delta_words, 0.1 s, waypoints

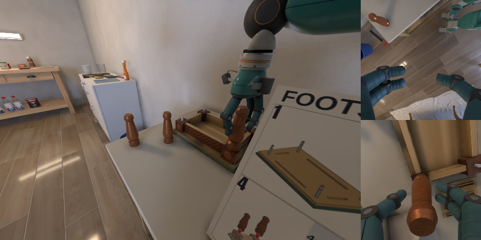R 158 171 282, 1 100 0, 88 -1 47, 52, tips 0 -35 146, 12 35 146, -12 33 147. L -302 -37 162, 0 100 0, 4 0 -100, 48, tips 0 33 130, 12 -32 131, -12 -32 130. Base. Head 0 28. Camera 1068, 0 47 88, 100 0 0

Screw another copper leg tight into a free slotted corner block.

R up 4 away 1 open 1t500500500i500501500m500500500 L right 1 tipaway 0 open 1t500501500i500500500m500500501 B500500500
